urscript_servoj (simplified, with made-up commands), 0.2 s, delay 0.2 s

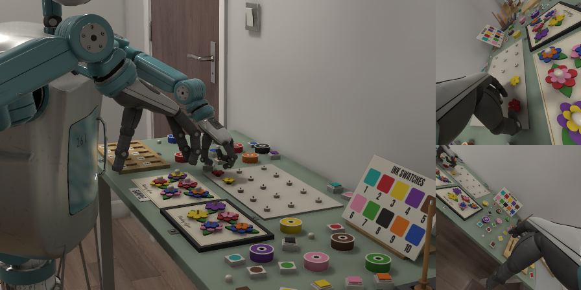R joints 110 98 -70 136 -76 75 -168, 361 -324 263, 0 0 -100, 86 50 0, 96, tips 15 -12 123, 21 106 124, 4 106 125. L joints 109 100 -123 124 77 -33 -4, 388 382 27, 0 0 -100, -87 50 0, 20, tips 17 -22 106, 17 -72 108, 6 -43 74. Torso joints 243. Base. Camera 562 -1302 564, -10 96 -27, 99 10 0
right: servoj([1.9255, 1.7025, -1.2218, 2.3757, -1.3280, 1.3032, -2.9363])
right: rq_move(0)
right: set_thumb([0.015, -0.012, 0.123])
right: set_index([0.021, 0.106, 0.124])
right: set_middle([0.004, 0.106, 0.125])
left: servoj([1.8996, 1.7418, -2.1442, 2.1632, 1.3463, -0.5840, -0.0752])
left: rq_move(201)
left: set_thumb([0.017, -0.022, 0.106])
left: set_index([0.017, -0.072, 0.108])
left: set_middle([0.006, -0.043, 0.074])
set_torso([0.243])
set_base([0.000, 0.000, 0.0000])

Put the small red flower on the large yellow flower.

left: servoj([1.8723, 1.7104, -2.1749, 2.1344, 1.3284, -0.5249, -0.0740])
left: set_index([0.016, -0.072, 0.108])
left: set_middle([0.006, -0.043, 0.073])
